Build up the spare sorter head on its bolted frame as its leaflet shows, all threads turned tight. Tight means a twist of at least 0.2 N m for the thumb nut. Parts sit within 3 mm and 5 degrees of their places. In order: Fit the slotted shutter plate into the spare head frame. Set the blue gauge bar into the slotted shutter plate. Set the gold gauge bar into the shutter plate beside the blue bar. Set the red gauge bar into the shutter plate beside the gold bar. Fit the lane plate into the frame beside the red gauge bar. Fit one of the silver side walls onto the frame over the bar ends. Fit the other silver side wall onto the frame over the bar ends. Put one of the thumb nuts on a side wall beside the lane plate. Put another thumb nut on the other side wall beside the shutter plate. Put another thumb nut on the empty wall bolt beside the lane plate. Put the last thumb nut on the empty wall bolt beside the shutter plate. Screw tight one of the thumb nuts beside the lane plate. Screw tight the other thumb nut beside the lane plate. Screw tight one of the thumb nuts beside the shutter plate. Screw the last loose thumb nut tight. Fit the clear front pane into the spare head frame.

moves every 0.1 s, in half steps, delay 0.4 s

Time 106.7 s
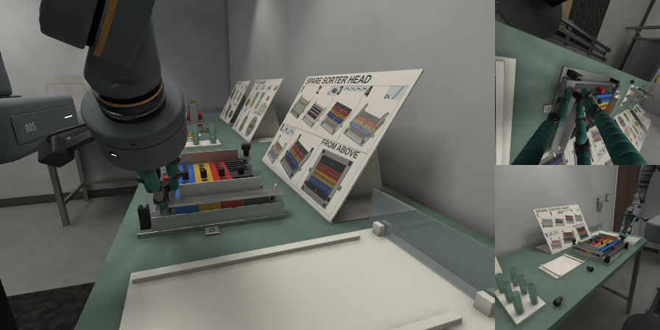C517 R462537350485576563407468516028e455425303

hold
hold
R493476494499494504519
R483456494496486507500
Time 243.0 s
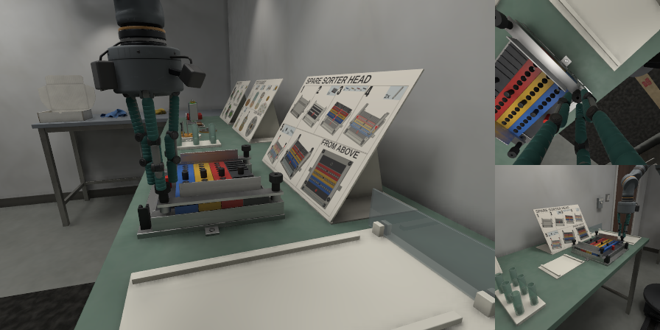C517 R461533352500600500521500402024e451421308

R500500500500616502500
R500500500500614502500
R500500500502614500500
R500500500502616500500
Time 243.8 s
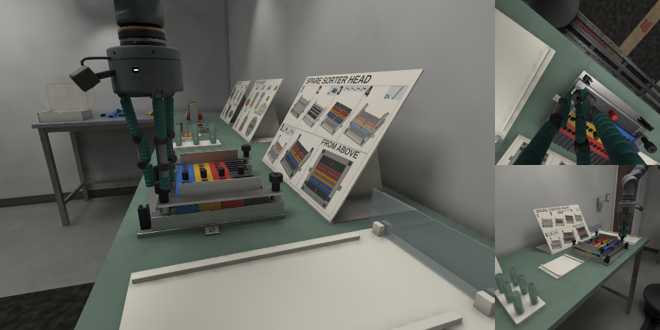C517 R461533352500600500400500505023e448420310

R502500499502614500500
R502500499500614500500
R502500499500614500500
R502500499500616500500
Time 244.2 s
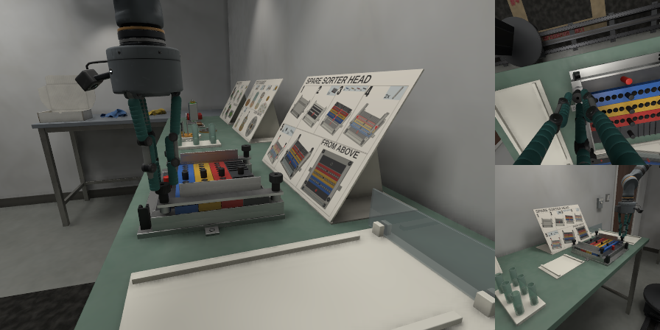C517 R461533352500600500439500579023e446421310

R503500497500616500500
R503500497500614500500
R503500497500614500500
R503500497500616500500
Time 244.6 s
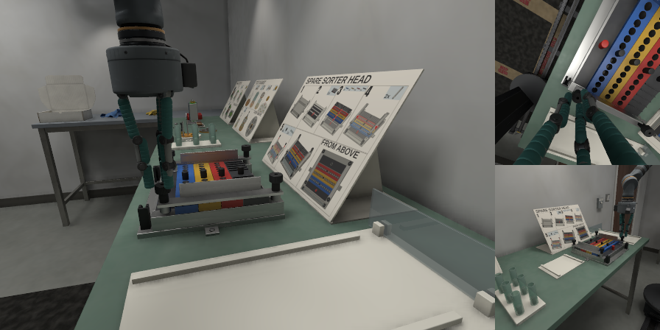C517 R461533352500600500520500598023e444421311

R503500495500616500500
R503500495500614500500
R501498494500598500510
R501494494500520500509
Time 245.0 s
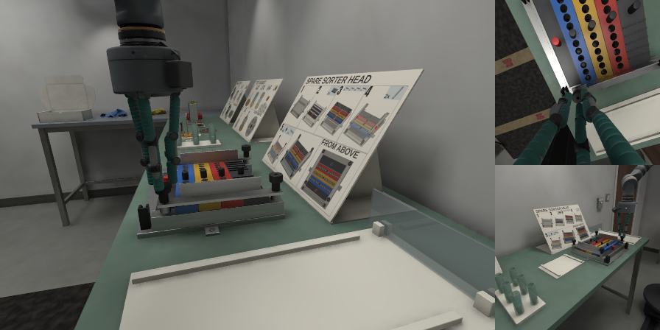C517 R461533353500600500588500548023e441422311

R501492494498434500500
R500494500498392500500
R500498502498384500500
R500500502500386500500
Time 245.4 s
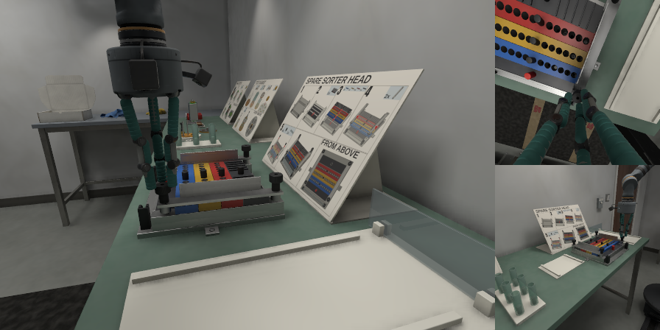C517 R461533353500600501595500469024e439423311

R500500500500386500500
R500500500500386500500
R500500502500386500500
R500500502500386500500
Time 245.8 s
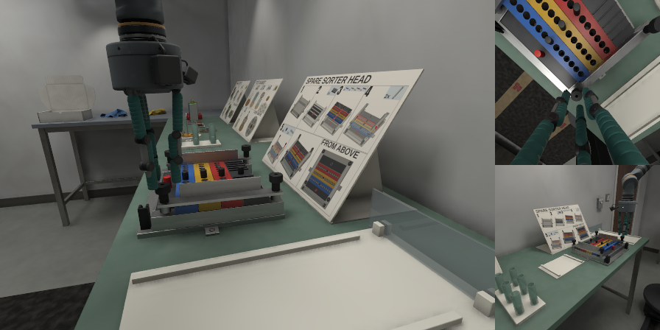C517 R461532352500600500594500533032e441421311

R500500500500384500500
R500500498500386500500
R500500500500386500500
R500500502500386500500
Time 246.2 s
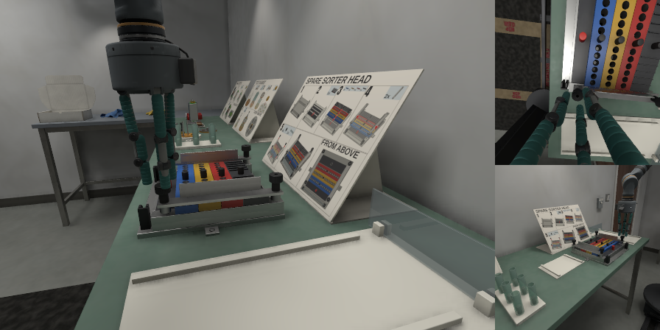C517 R461532352500600500537500593032e443421311

R500500500498386500500
R500500500498386500500
R502500500500386500500
R502500500500386500500
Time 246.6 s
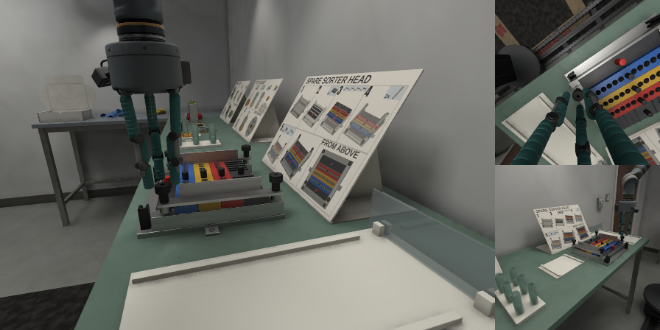C517 R461532352500600500452500588032e445420310

R500500500500386500500
R500500502498386500500
R500500500498388500500
R500500500500386500500
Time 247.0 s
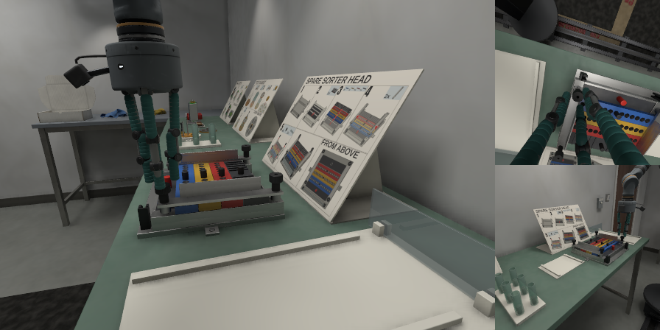C517 R461532352500600500402500521032e447420309

R500500500500386500500
R500500500498386500500
R500500500498386500500
R500500500500386500500
